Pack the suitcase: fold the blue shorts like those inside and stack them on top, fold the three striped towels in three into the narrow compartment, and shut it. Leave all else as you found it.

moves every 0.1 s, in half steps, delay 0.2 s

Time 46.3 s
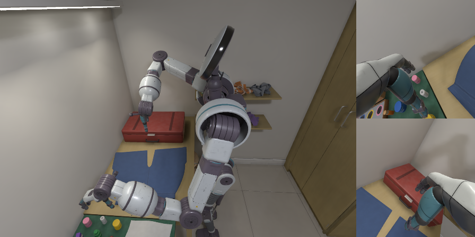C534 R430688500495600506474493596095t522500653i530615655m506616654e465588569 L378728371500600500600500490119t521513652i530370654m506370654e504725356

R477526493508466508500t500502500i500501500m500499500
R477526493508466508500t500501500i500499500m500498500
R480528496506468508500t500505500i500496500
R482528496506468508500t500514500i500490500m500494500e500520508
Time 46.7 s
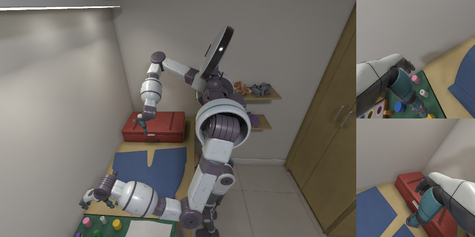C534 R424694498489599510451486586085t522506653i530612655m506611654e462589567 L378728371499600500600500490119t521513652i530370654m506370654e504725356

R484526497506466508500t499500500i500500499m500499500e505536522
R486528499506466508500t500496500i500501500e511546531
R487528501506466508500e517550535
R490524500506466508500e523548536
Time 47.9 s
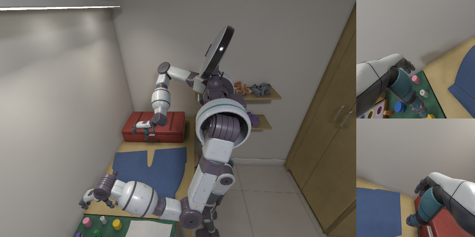C534 R417711497467594511411465528080t522508654i530608655m506608654e474615585 L378728371500600500600500490119t521513652i530370654m506370654e504725356

R505528507505524524500e486594480
R506528510505528524500
R509526514505528524500
R511526513505524524500
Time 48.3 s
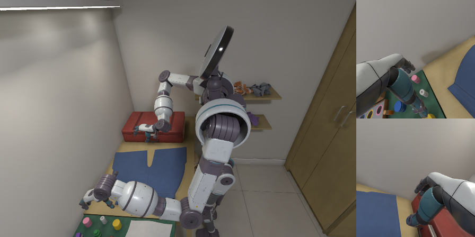C534 R418716499455587520422451539080t522508654i530608655m506608654e472633581 L378728371500600500600500490119t521513652i530370654m506370654e504725356

R509522496502514517500e513588487
R505516487500506510500e551612509
R504510499501506506500e573614521
R504504519503508507500e585606523
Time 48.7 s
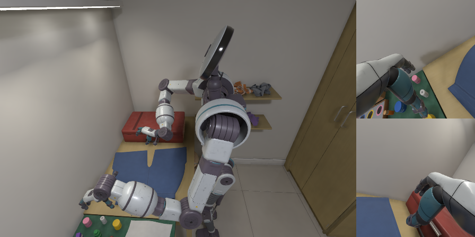C534 R419720499448581527434442547080t522508654i530608655m506608654e475652578 L378728371500600500600500490119t521513652i530370654m506370654e504725356

R504502530505510507500e580586520
R503504523505508507500e554556508
R502504511502506509500e531534501
R501508504502504509500e521530497
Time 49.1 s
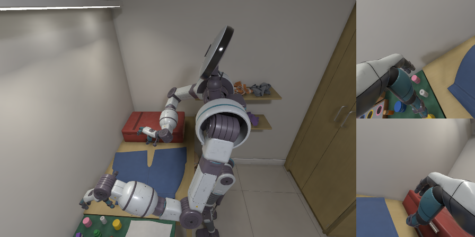C534 R420721503447579532439439550080t522508654i530608655m506608654e490670582 L378727371499600500600501490119t521513652i530370654m506370654e504725356

R503508505503506507500e522534495
R504508509502508509500e539554492
R507512514502512511500e562576487
R513518517503514513500e570582481
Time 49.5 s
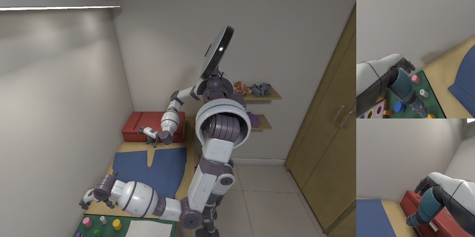C534 R420722505445575535445435552080t522508654i530608655m506608654e496678580 L378728371499600500600501490119t521513652i530370654m506370654e504725356

R512514521504516517500e569576476
R515520526506520520500e577582468
R518526531505524522500e585586460
R521526535507526524500e584580453
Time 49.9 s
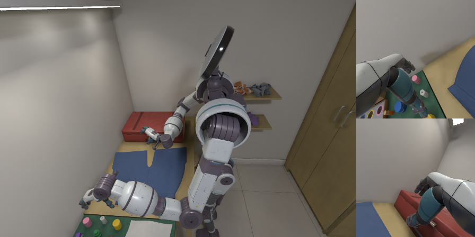C534 R423725510442568544459429557080t522508654i530608655m506608654e511696575 L378728371500600500600500490119t521513652i530370654m506370654e504725356

R524526538507526524500e580570452
R526526539507526524500e574564451
R524524538507526524500e569556450
R523522536507522522500e558546452
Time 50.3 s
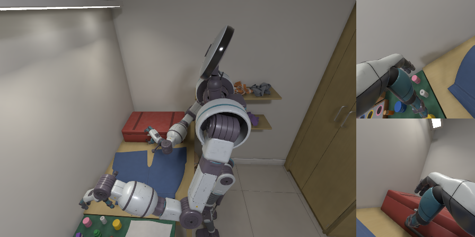C534 R427730518442558556480422560080t522508654i530608655m506608654e525708568 L378728371499600500600500490119t521513652i530370654m506370654e504725356

R520518531506520520500e546534459
R516516522505514513500e534526467
R509508514504510509500e521516478
R506506508e511508488
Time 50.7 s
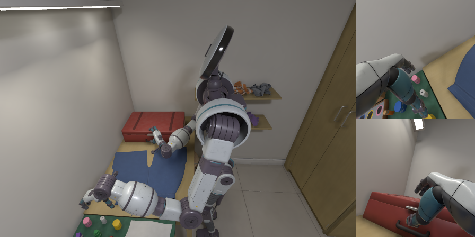C534 R432733526444546568503418558080t522508654i530608655m506608654e539719556 L378728371499600500600501490119t521513652i530370654m506370654e504725356

R502502502
hold
hold
Re505506495
Re526518477
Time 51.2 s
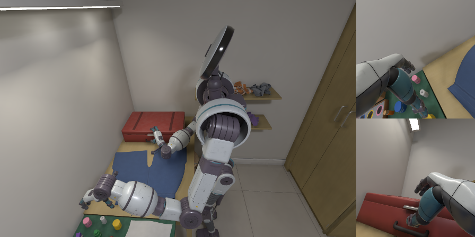C534 R433734527445545570505418557080t522508654i530608655m506608654e541720555 L378728371500600500600500490119t521513652i530370654m506370654e504725356

R500500498e546528457
Re553528448
Re553528444
Re552528440
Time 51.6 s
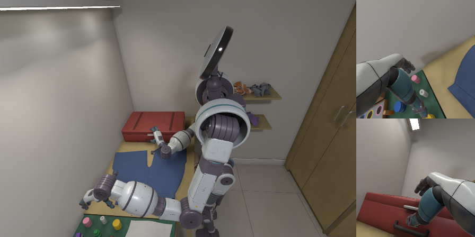C534 R433734527445545570505418557080t522508654i530608655m506608654e546724550 L378728371500600500600500490119t521513652i530370654m506370654e504725356

Re551526438
Re550522433
Re547520428
Re545518426
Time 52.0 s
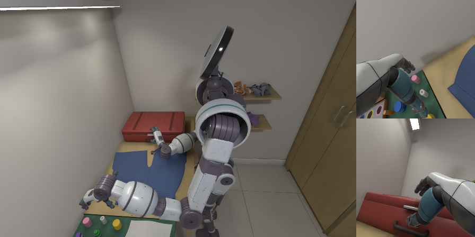C534 R433734527445545570505418557080t522508654i530608655m506608654e560731533 L378728371500600500600500490119t521513652i530370654m506370654e504725356

Re542516423
R500500498e533512434
Re519504463
hold
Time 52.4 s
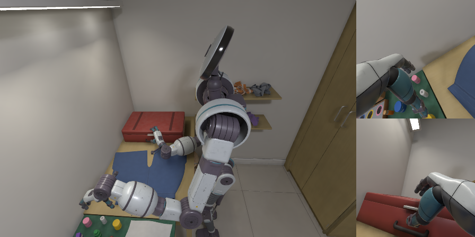C534 R433734527445545570505418557080t522508654i530608655m506608654e568734517 L378728371499600500600500490119t521513652i530370654m506370654e504725356

hold
hold
hold
R499500506
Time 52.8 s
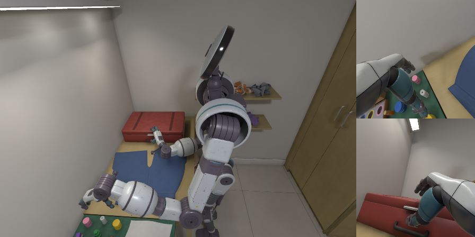C534 R433734527445545570505418557080t522508654i530608655m506608654e569734516 L378728371500600500600500490119t521513652i530370654m506370654e504725356

R497502516
R494504525
R493504531
R492504537
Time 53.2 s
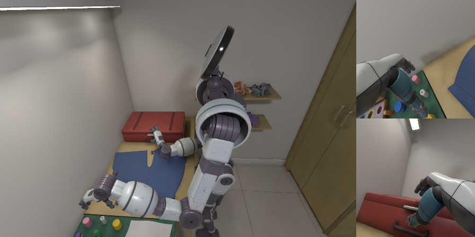C534 R432734528445545570505418557080t522508654i530608655m506608654e569734517 L378728371500600500600500490119t521513652i530370654m506370654e504725356

R492504537
R493504533
R495504530
R497502524
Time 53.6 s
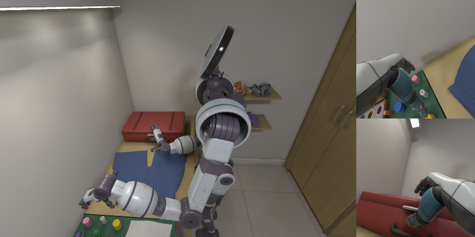C534 R431735537445545570506418557080t522508654i530608655m506608654e568733522 L378728371500600500600500490119t521513652i530370654m506370654e504725356

R497502516
R498500508
hold
R500500500
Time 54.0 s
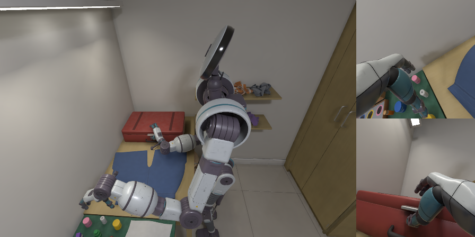C534 R430736541445545570505418557080t522508654i530608655m506608654e568733523 L378728371500600500600500490119t521513652i530370654m506370654e504725356

hold
R500498500
R500490500
R500482500
R500470500
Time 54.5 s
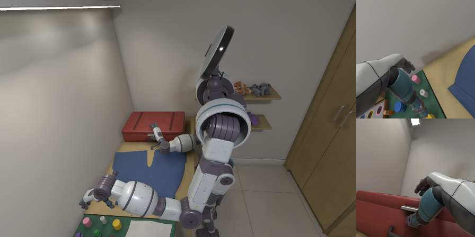C534 R430735541445545570505418557080t522508654i530608655m506608654e568733524 L378728371500600500600500490119t521513652i530370654m506370654e504725356

R500462502e498498510
R500454502e495498511
R502450502e496500507
R501450504t500503500e497500505
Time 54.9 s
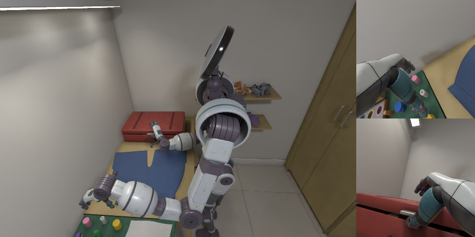C534 R430729542445545570505418557083t521505653i530608655m506608654e568732524 L378728371500600500600500490119t521513652i530370654m506370654e504725356

R501450504e495498505
R501448506t500504500e494498507
R502450509e494498507
R502454511498500500500t501504500e492500506
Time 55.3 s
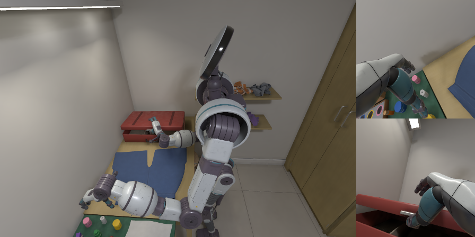C534 R430716543445545570506418557082t520506653i530608655m506608654e567732526 L378727371499600500600501490119t521513652i530370654m506370654e504725356

R502450511498502500500e487500505
R501452513498504498500
R501450515498504498500t501503500
R501452515
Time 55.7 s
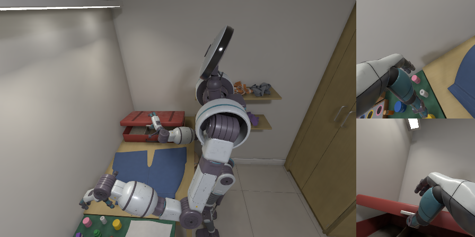C534 R430706546446546571505418558081t521507653i530608655m506608654e564732527 L378728371500600500600500490119t521513652i530370654m506370654e504725356

R502454517496504499500
R502454519t502503500
R502454519498504498500e477498509
R501454521498504498500
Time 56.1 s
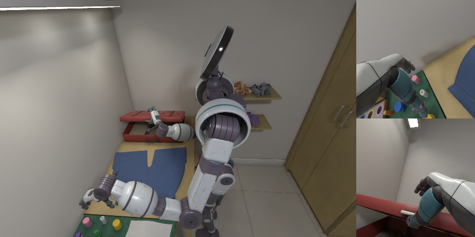C534 R430696549448548571506420559081t521507653i530608655m506608654e561733527 L378728371499600500600500490119t521513652i530370654m506370654e504725356

R501454523497504497500
R503458525495504497500
R502458527494504499500
R502458527494504499500e469498509
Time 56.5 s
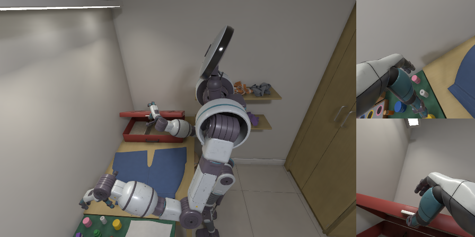C534 R431687555452551571505421561081t522507653i530608655m506608654e555732529 L378728371500600500600500490119t521513652i530370654m506370654e504725356

R502460529495504497500e469496511
R502464527497504497500e470496508
R503468525496504499500e474496505
R502478519496504499500e481498504
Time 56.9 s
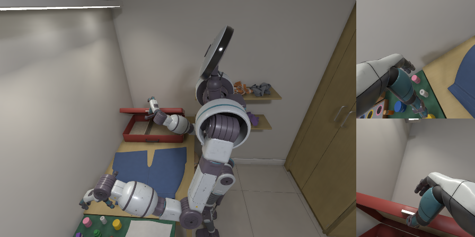C534 R431678561455555570506423564081t522507653i530608655m506608654e549732530 L378727371499600500600501490119t521513652i530370654m506370654e504725356

R501482513t500503500
R501494506
hold
R500498500500500500500
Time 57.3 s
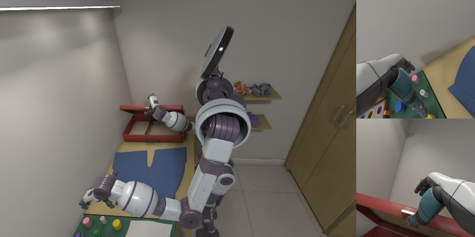C534 R432675564456557570506424565080t522508653i530608655m506608654e546731531 L378728371500600500600500490119t521513652i530370654m506370654e504725356

hold
R500498502t499503500m500498500
R501492506498504498500t499501500i500496500m500495500
R501486513497506495500
R498484516497506493500m500495500
R500482516497506493500i500496500m500495500
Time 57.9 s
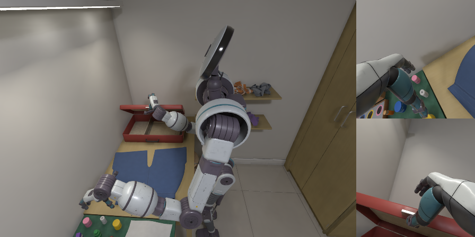C534 R432674565458558570507425566078t522507653i530606655m506605654e543731531 L378728371500600500600500490119t521513652i530370654m506370654e504725356

R500482516497508493500t500502500i500496500m500495500
R500484516497508495500i500496500m500495500
R500484518497506495500i500495500m500495500
R502484519497506493500i500495500m500495500
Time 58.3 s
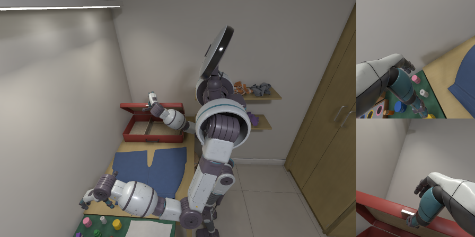C534 R432670568464561571506426567074t522506653i530601655m506599655e537730530 L378728371500600500600500490119t521513652i530370654m506370654e504725356

R501484521495508493500i500495500m500495500e466492507
R500486520493508494500i500495500m500495500e464492504
R501486521490504498500i500494500m500495500e470492504
R501486523490500500500i500494500m500495500
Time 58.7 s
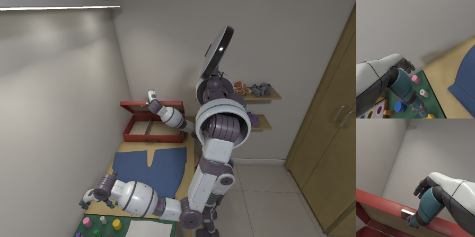C534 R432668571470564570506428569069t522506653i530596655m506594655e531729531 L378728371500600500600500490119t521513652i530370654m506370654e504725356

R503488523492500500500i500494500m500495500
R503488523492500500500i500494500m500495500
R503488523492500500500i500494500m500495500
R503488523491500502500i500494500m500495500
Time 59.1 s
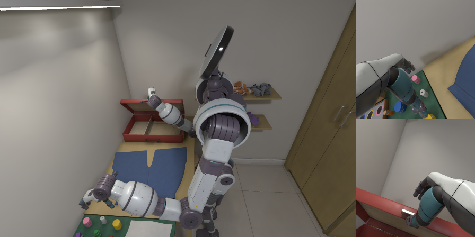C534 R432665576472570566507433574062t522506653i530589655m506588654e526728532 L378728371500600500600500490119t521513652i530370654m506370654e504725356

R501490523491500502500i500494500m500495500
R503490523492500500500i500494500m500495500
R503490523492500500500i500494500m500495500
R503490525492500500500i500494500m500495500e474496486
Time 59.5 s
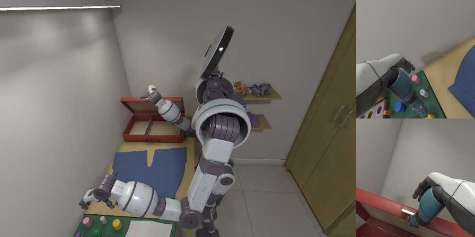C534 R433662581471575560507439579054t522507653i530581655m506581655e520726532 L378728371500600500600500490119t521513652i530370654m506370654e504725356

R503490525492500500500i500493500m500495500e471498475
R501490523494500501500i500493500m500495500e472498477
R503490525494502501500i500493500m500495500
R503492525491502502500i500493500m500495500
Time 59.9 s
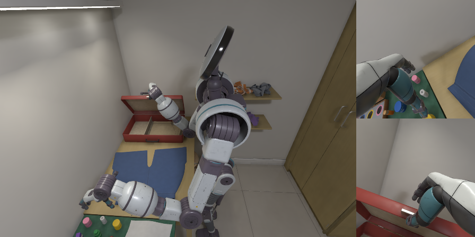C534 R433660585471578555507444583048t523507653i530574655m506575655e516726529 L378728371500600500600500490119t521513652i530370654m506370654e504725356

R503492525491500502500i500494499m500495500
R502492527494500501500m500495500
R504492530494500501500t499508500m500500499
R503492531492500500500t499512500i500497499m500500499
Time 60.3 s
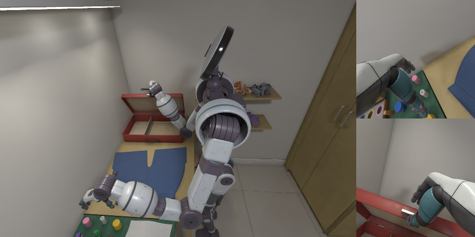C534 R434658590470582549508451587040t523507653i530565655m506569655e509723529 L378728371500600500600500490119t521513652i530370654m506370654e504725356

R502490535490500500500t499516500i500495498m500499499
R503490540489500502500t499516500i500493498m500497499e467484501
R505490542489500502500t499512499e464482496
R504490544487502501500t499513499i500493499m500492499e459480493
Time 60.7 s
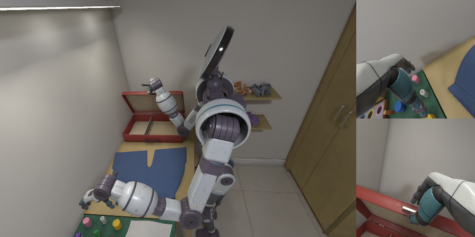C534 R434656596470585544508457590029t523516653i530562653m506568654e505721531 L378728371500600500600500490119t521513652i530370654m506370654e504725356

R504492546487502501500t499513498m500491498e461478501
R504494546487500501500t499513499m500490498
R504498548487500501500
R505498550487502501500
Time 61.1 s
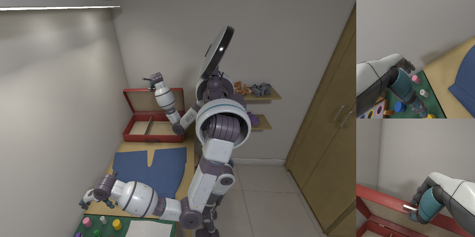C534 R435653605469589534509467594020t523520653i530554652m505567655e493714531 L378728371500600500600500490119t521513652i530370654m506370654e504725356

R506500548487502501500m501491496e464474504
R504502548487500501500e453472490
R504504548487500501500e461472500
R504506548487502501500e475472513
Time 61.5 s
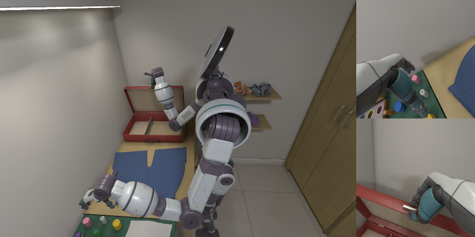C534 R436651615468591525509477597019t523520654i530553651m505567656e485707533 L378728371500600500600500490119t521513652i530370654m506370654e504725356

R505508550487502501500e468468507
R505510550487502501500e460464497
R504510544487502501500e469470503
R503512540490502500500
